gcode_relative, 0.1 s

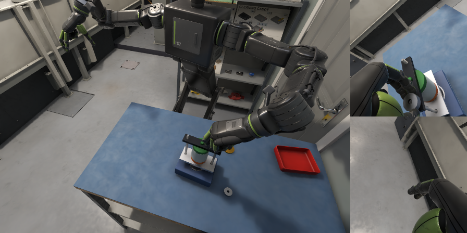R 438 -375 271, -1 0 -100, 92 -39 -1, 96, tips 15 -12 123, 24 105 124, 6 106 125, -10 40 66, -21 39 60. L 513 383 200, -1 1 -100, -34 94 1, 21, tips 15 -30 123, 24 -65 125, 6 -65 124, -10 -40 63, -21 -39 57. Base. Camera 829 422 639, -57 -37 -74, -57 82 2

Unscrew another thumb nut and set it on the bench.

T2 G91 G1 X0.0 Y0.0 Z0.0 A0.1 B0.0 C10.4 S5.8
T2 M100 (thumb) -0.2 1.6 1.8
T2 M100 (little) 0.0 -0.5 -1.1
